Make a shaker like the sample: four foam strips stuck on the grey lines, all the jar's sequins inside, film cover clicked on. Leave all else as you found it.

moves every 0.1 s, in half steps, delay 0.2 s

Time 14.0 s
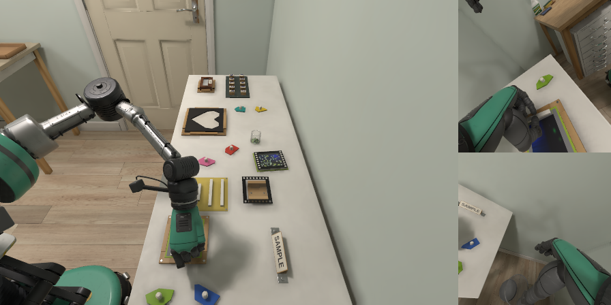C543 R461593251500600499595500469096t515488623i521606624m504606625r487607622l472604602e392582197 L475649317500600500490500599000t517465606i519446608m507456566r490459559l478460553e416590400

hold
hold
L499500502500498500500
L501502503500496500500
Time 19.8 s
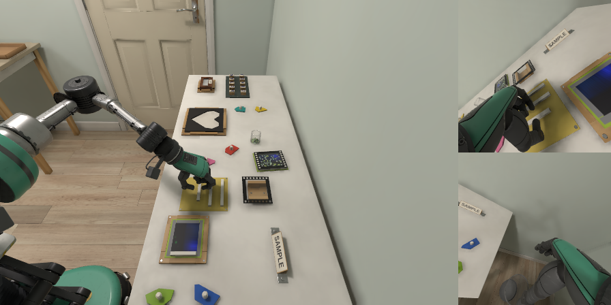C543 R461593251500600499595500469096t515488623i521606624m504606625r487607622l472604602e392582197 L479649368500600499400500496009t518471606i517436608m507457574r490460566l479461560e388599421

hold
L500504500
L500510500
L500514500
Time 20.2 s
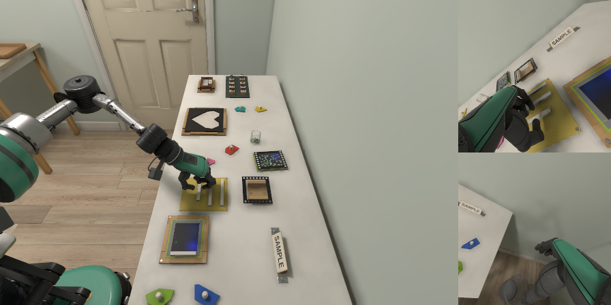C543 R461593251500600499595500470096t515488623i521606624m504606625r487607622l472604602e392582197 L479649368500600500400500493009t518471606i517436608m507457574r490460566l479461560e388598421

L501514498500502500500
L501512498
L500508500
hold
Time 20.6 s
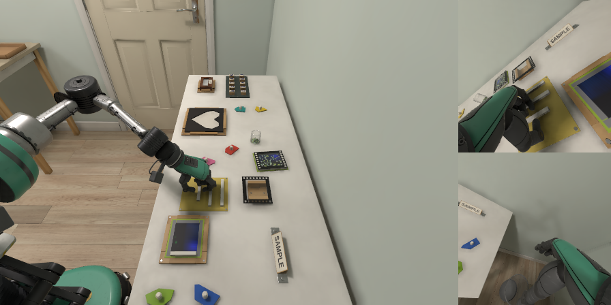C543 R461593251500600499595500470096t515488623i521606624m504606625r487607622l472604602e392582197 L479652368500600500400500494009t518471606i517436608m507457574r490460566l479461560e388599421

hold
Li500500499
hold
L500502500
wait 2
Lt500498501i500502501
Lt500495501i500504501
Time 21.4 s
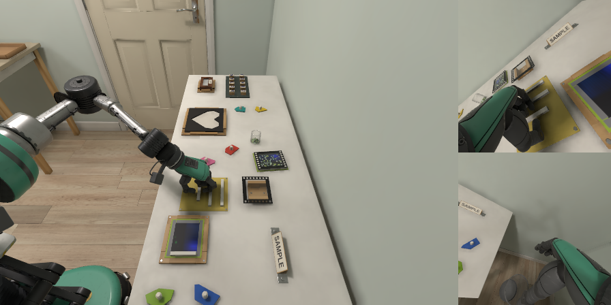C543 R461593251500600499595500470096t515488623i521606624m504606625r487607622l472604602e392582197 L479653368500600500400500494009t518471606i518436607m507457574r490460566l479461560e389599421

Li501504500
L497502501t500497500i501506500
L497502501502500501500i501506500
Lt500499499i500505500
Lt500498500i500505500
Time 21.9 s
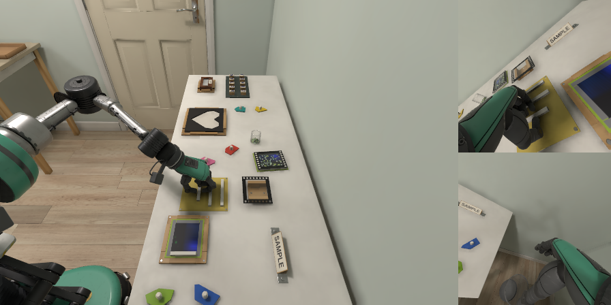C543 R461593251500600499595500469096t515488623i521606624m504606625r487607622l472604602e392582197 L479653368500600500400500494003t518466607i518439608m507457574r490460566l479461560e388599421

Lt500497500i500500499
Lt500497500
Lt500501499i500502499
Lt500500499i501505499m500500499r500500499l500500499
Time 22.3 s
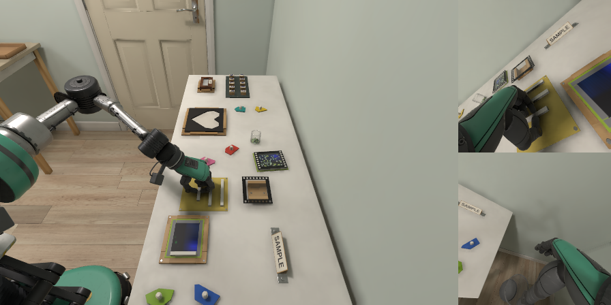C543 R461593251500600499595500469096t515488623i521606624m504606625r487607622l472604602e392582197 L479653368500600500400500494000t518464607i518443609m507457574r490460566l479461560e389599421

Lt500499498i501505498m500500497r500500497l500500497
hold
Lm500500497r500500497l500500497
Lt500499500m500500497r500500497l500500498
L498496499m500500497l500499498
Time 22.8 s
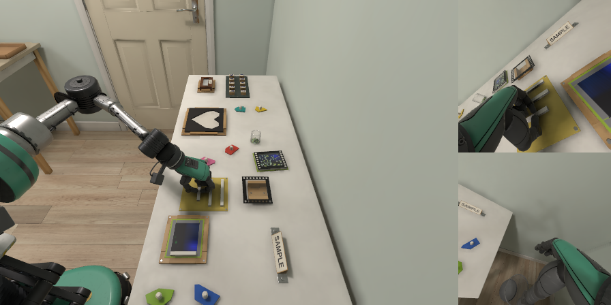C543 R461593251500600499595500469096t515488623i521606624m504606625r487607622l472604602e392582197 L479653368500600500400500494000t518464605i519444608m507457572r491460564l479461557e389598421

L497490496500504500500m500500497r499499498l500499498
L497480494500514500500m500500497r499499498
L498474487500526500500t500497499i500503499m500499498
L497474480500538500500r500499499
